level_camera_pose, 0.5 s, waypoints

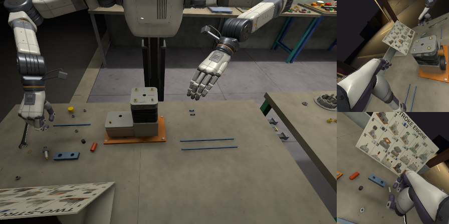R -435 500 389, 1 100 1, 3 0 -100, 9, tips 17 30 107, 18 64 108, 6 44 74, -10 40 66, -21 39 59. L 133 353 460, -11 98 -13, 64 18 75, 96, tips 15 19 119, 21 -112 121, 4 -112 122, -12 -113 118, -28 -111 98. Base. Camera 626, 3 72 69, 100 -5 0
R391625347501600501503500400009t500500500i500500500m500500500r500500500l500500500 L533588365489598487564518575096t500500500i500500500m500500500r500500500l500500500 B500500500

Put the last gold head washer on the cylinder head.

R364638339500600500480500402009t500499501r500500499 L533588365489599487564517575096 B500499500
